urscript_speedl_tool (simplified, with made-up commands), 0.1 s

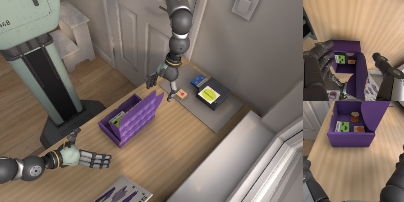R -192 765 302, 65 51 56, 71 -14 -69, 126, tips 0 -100 126, 23 101 129, 0 102 129, -23 101 130. L 73 696 526, -22 95 -22, 71 0 -70, 89, tips 0 54 145, 23 -52 147, 0 -52 147, -23 -52 147. Base. Camera 1608, 4 83 56, 100 -5 0

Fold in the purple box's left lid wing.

right: speedl(in_tool([0.003, -0.003, 0.041, 0.00, 0.00, 0.00]), a=5)
right: rq_move(0)
right: set_thumb([0.000, 0.000, 0.000])
right: set_index([0.000, -0.010, 0.004])
right: set_middle([0.000, 0.000, 0.000])
right: set_ring([0.000, 0.000, 0.000])
left: speedl(in_tool([0.000, 0.000, 0.000, 0.00, 0.00, 0.00]), a=5)
left: rq_move(74)
left: set_thumb([0.000, 0.000, 0.000])
left: set_index([0.000, 0.000, 0.000])
left: set_middle([0.000, 0.000, 0.000])
left: set_ring([0.000, 0.000, 0.000])
set_base([0.000, 0.000, 0.00])
